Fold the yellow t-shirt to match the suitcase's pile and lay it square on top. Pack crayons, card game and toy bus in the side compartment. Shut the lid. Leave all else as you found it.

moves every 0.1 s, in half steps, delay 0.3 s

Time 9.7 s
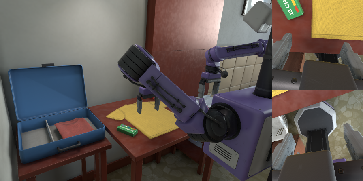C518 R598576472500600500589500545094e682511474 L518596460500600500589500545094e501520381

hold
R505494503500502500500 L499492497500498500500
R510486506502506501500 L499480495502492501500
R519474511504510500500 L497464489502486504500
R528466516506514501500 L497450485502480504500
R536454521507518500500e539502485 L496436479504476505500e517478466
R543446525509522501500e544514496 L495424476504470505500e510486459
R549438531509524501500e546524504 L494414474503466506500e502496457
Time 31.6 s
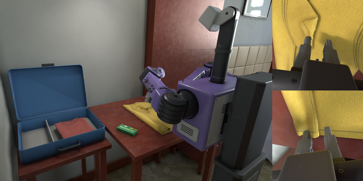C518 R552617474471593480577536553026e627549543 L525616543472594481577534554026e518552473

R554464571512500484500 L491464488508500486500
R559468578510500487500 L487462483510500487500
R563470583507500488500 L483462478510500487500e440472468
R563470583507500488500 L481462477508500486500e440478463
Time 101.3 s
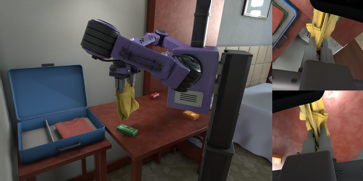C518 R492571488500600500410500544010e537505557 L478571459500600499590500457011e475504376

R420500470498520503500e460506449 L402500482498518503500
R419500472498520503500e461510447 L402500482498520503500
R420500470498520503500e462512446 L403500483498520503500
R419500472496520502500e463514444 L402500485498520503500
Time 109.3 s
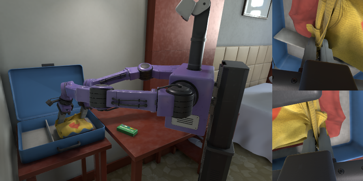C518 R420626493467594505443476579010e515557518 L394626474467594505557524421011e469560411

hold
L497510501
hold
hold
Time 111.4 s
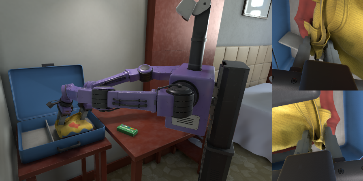C518 R418628496464593508444471577028e515558518 L392628477464593509556529422028e469561413

R491494516 L493496517
hold
hold
hold
hold
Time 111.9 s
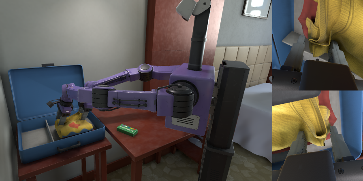C518 R417627498461592510445468577046e515557519 L391627479461592510556532423046e469561414

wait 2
R500486500499500497500 L500488500499502497500
R502468497497500494500 L501470498499502495500
R505442491494502490500 L506444494496502491500
R511424485494502487500 L510422487494502487500
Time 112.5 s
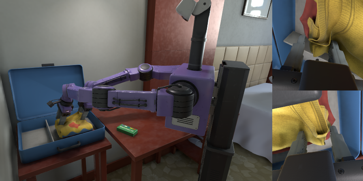C518 R417627498461591510445468577046e515557519 L391627479461592510556532423046e469560414

R518412478492502486500 L518412478492502486500e495466488
R523410469493502484500 L523408469493502484500e494462478
R526412464495502485500 L527410462493502484500
R529414459495502485500 L527410458495502485500
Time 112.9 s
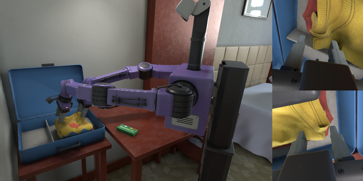C518 R417618497466594508444473578046e515552518 L392618478466594508556527422046e469556414

R529412459495502485500 L530412457495502485500
R529414459495502485500 L530414460495502485500
R526426464496502486500 L526426464495500488500
R521444473497500489500 L519442472497500489500
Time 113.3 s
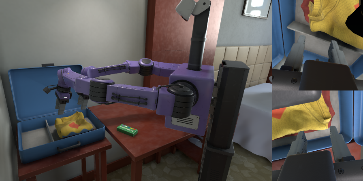C518 R421604491473596505443480580046e515546515 L396604473473596505557520420046e468549408

R512466484 L513466482498500492500
R507484492
hold
L500498500
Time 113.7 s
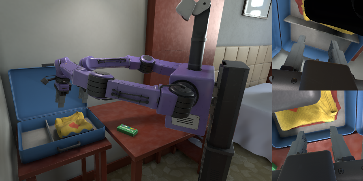C518 R425593486480598503442485580046e516542510 L400593467479598504558515420046e468543404

hold
hold
hold
hold
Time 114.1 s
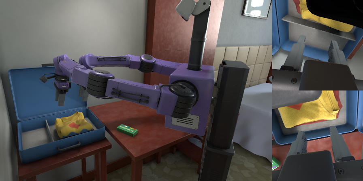C518 R426592485481598503442486580046e516542510 L400592466481598503558514420046e468543404

hold
R502498501
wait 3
R497516501499500502460e498512508 L499518502499500502460e497514498
R495536504501500503460e496520514 L497536505501500503460
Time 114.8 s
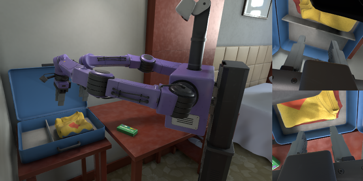C518 R426592485481598503442486580046e516542511 L400591466481598503558514420046e468543404

R492564509501500505460 L492564509500500504468
R489582515501500505487 L489580512501500505500
R488594516500500507500 L488594514500500507500
R490598513 L489598515500498507500
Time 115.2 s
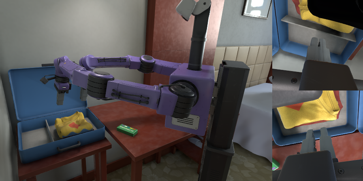C518 R425596486480598503442485580000e516544512 L400596467480598503558514420000e468546404

R492600509501500505500 L491600511500498507500e498546511
R494596506500500504500 L496598507e498546511
R498586503500498504500 L498586503500500504500e501542505
R499570502498498503500 L499568502
